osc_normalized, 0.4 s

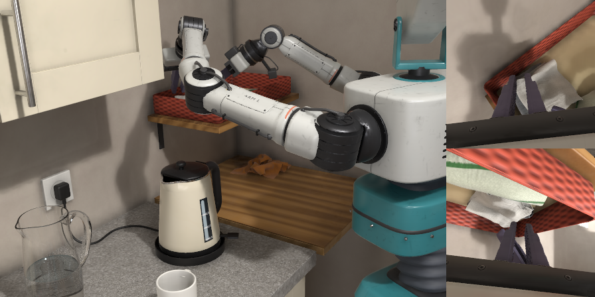R 678 189 343, 54 59 -60, -74 68 0, 18. L 761 229 344, 67 -11 -73, -16 -99 0, 18. Base. Camera -643 869 672, 83 -46 -33, -50 -86 -4

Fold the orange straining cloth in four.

[-0.062, -0.134, 0.204, 0.076, -0.077, -0.026, 0.72, -0.057, -0.136, 0.206, -0.003, -0.053, -0.009, 0.72, 0.000, 0.000, 0.000]
